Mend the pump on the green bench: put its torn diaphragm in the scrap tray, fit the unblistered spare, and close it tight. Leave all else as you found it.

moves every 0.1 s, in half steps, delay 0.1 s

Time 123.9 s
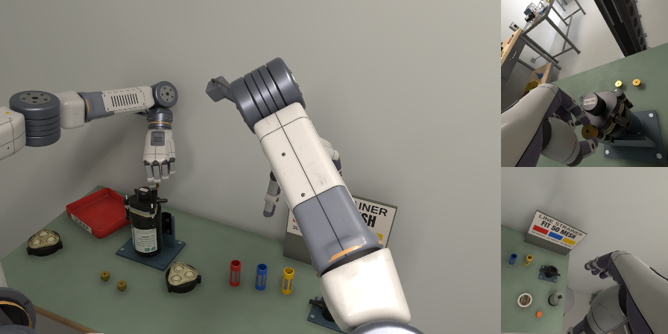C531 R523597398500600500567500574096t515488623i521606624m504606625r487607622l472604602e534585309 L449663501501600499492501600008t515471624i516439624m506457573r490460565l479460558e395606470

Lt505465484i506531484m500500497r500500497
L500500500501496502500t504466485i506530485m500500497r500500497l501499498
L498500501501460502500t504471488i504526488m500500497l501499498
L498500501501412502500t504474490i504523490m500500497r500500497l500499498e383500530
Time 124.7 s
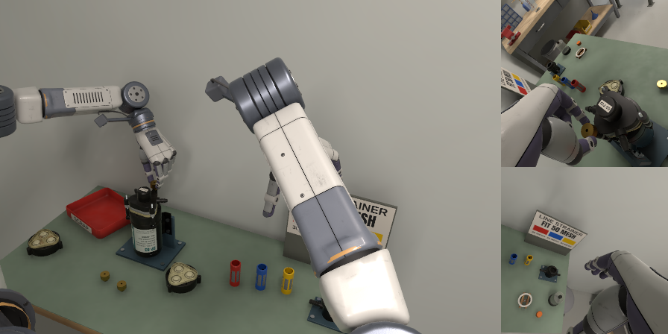C531 R523597397500600500567500574096t515488623i521606624m504606625r487607622l472604602e534585309 L449663501499600501429499571006t514469624i515439625m507456566r491460558l479459553e370605475

Re500498500 L502500499499394498500t504485495i503515495m500499498r499499499l500499499e415466492
L500500500500410497500t503486495i502514495m500499499
L500500500502420499500t503484495i502516495r499499499e463458492
L500500500502426499500t504483495i503517494r500498499
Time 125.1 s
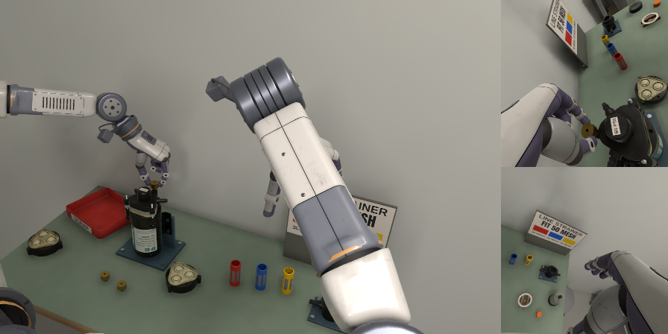C531 R523597397500600500567500574096t515488623i521606624m504606625r487607622l472604602e534585309 L449663501499600500400499500007t515469624i515438625m507455563r490458556l478458551e352599473

L500500500500426500500e492458496
L499502498500428500500e506460498
L500502497500428500500
L500502497500426500500
